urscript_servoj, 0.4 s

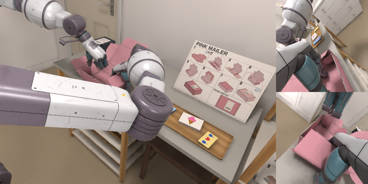R joints 94 37 -77 83 97 -61 -55, 773 -76 27, 6 -4 -100, -2 100 -4, 69, tips 21 13 153, 30 102 155, 6 102 154. L joints 115 43 -100 109 81 -37 -22, 700 8 121, 28 -2 -96, -9 100 -4, 50, tips 23 29 146, 28 -38 100, 8 -46 86. Torso joints 418. Base. Camera 135 -665 641, 64 47 -60, 64 -76 9
servoj([1.6460, 0.6399, -1.3405, 1.4517, 1.6867, -1.0592, -0.9662]) # right
rq_move(108) # right
set_thumb([0.021, 0.013, 0.153]) # right
set_index([0.030, 0.102, 0.155]) # right
set_middle([0.006, 0.102, 0.154]) # right
servoj([2.0005, 0.7538, -1.7475, 1.9095, 1.4143, -0.6388, -0.3852]) # left
rq_move(147) # left
set_thumb([0.023, 0.029, 0.146]) # left
set_index([0.028, -0.038, 0.100]) # left
set_middle([0.008, -0.046, 0.086]) # left
set_torso([0.418])
set_base([0.000, 0.000, 0.0000])

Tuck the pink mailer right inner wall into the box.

servoj([1.6352, 0.6334, -1.3424, 1.4358, 1.6886, -1.0536, -0.9809]) # right
set_index([0.030, 0.103, 0.155]) # right
set_middle([0.006, 0.103, 0.154]) # right
servoj([1.9626, 0.9311, -1.6682, 1.8762, 1.8253, -0.6936, -0.8145]) # left
set_thumb([0.023, 0.028, 0.146]) # left
set_torso([0.416])
set_base([0.000, 0.000, -0.0001])
